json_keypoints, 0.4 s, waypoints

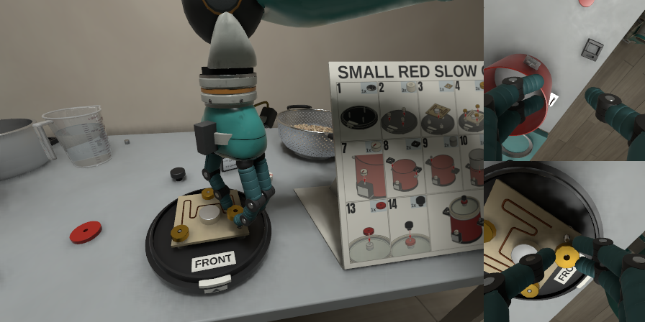R 405 -31 80, -3 -2 -100, -75 -66 3, 17, tips 0 -17 145, 12 16 147, -12 18 146. L 440 369 303, 0 0 -100, -87 -49 1, 40, tips 0 29 146, 12 -28 147, -12 -28 146. Base. Head -8 29. Camera 198 -12 270, 87 -12 -48, -14 -99 0
{"right": {"points": [407.8, -28.5, 200.4, 418.6, -19.0, 79.8, 390.7, -43.3, 81.1], "thumb": [0.0, -17.2, 145.0], "index": [11.5, 16.1, 146.6], "middle": [-11.5, 17.8, 146.3]}, "left": {"points": [440.3, 369.5, 422.6, 413.7, 354.3, 302.8, 465.7, 383.7, 302.5], "thumb": [0.0, 29.0, 145.7], "index": [11.5, -27.7, 146.9], "middle": [-11.5, -27.9, 146.4]}, "base": [0.0, 0.0, 0.000], "head": [-0.138, 0.505]}

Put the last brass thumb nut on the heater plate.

{"right": {"points": [410.7, -36.4, 187.8, 415.7, -32.0, 67.5, 399.4, -46.1, 68.3], "thumb": [0.0, -10.0, 142.4], "index": [11.5, 12.3, 145.3], "middle": [-11.5, 10.6, 144.1]}, "left": {"points": [440.4, 369.5, 423.0, 413.9, 354.2, 303.1, 465.8, 383.6, 302.8], "thumb": [0.0, 29.1, 145.7], "index": [11.5, -27.8, 146.9], "middle": [-11.5, -28.0, 146.3]}, "base": [0.0, -0.1, 0.000]}
